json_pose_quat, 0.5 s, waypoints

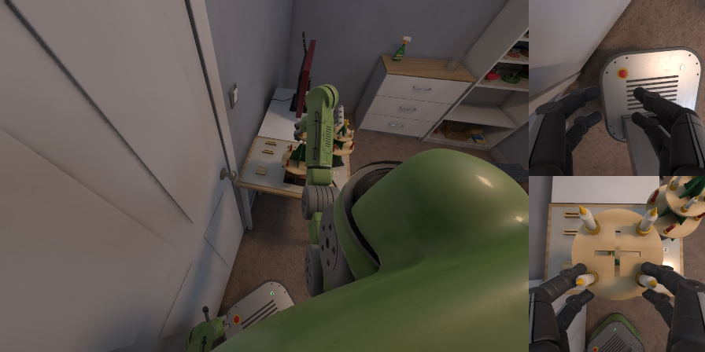R 516 -519 1116, 31 -28 -91, -67 -74 0, 66, tips 19 -45 146, 18 38 146, -18 41 147, -18 -39 146. L 155 173 550, 5 -8 -100, -11 -99 8, 39, tips 18 28 147, 18 -28 147, -18 -28 147, -18 28 147. Base. Head -31 53. Camera 95 -39 1638, 51 -31 -80, -52 -86 0
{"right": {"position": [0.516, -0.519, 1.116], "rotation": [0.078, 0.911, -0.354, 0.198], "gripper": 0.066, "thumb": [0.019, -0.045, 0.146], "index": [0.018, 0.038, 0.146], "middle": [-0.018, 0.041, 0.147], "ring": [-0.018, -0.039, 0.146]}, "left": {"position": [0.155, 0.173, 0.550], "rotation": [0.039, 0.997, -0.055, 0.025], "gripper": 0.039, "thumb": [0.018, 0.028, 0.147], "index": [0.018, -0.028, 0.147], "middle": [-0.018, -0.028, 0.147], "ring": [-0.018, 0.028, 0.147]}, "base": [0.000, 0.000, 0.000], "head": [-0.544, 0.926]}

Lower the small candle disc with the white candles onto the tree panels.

{"right": {"position": [0.523, -0.511, 1.100], "rotation": [0.076, 0.911, -0.353, 0.199], "gripper": 0.051, "thumb": [0.019, -0.042, 0.146], "index": [0.018, 0.036, 0.146], "middle": [-0.018, 0.036, 0.146], "ring": [-0.018, -0.034, 0.146]}, "left": {"rotation": [0.040, 0.997, -0.055, 0.025], "gripper": 0.040}, "head": [-0.542, 0.926]}
